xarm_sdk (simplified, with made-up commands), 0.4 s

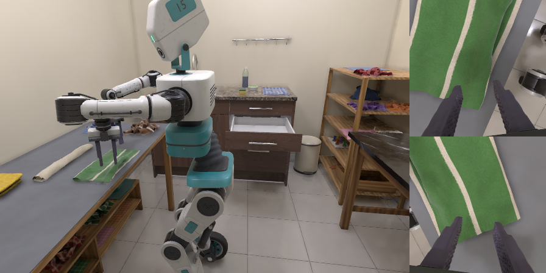R 486 -134 859, -5 -1 -100, 86 -51 -4, 50. L 411 110 851, 4 -1 -100, -88 -47 -3, 50. Base. Camera -192 1058 1351, 14 -93 -35, -99 -15 -2
right.set_servo_cartesian([485.6, -134.4, 858.5, -177.9, 1.6, 59.5])
right.set_gripper_position(334)
left.set_servo_cartesian([411.5, 110.2, 851.1, -178.1, -1.4, -62.3])
left.set_gripper_position(333)
base.move(0.0, 0.0, 0.0)

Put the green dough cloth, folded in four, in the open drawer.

right.set_servo_cartesian([505.6, -111.4, 854.6, -177.7, 2.7, 45.8])
right.set_gripper_position(354)
left.set_servo_cartesian([410.2, 79.0, 844.3, -177.3, -3.2, -45.1])
base.move(0.1, 0.0, 0.0)
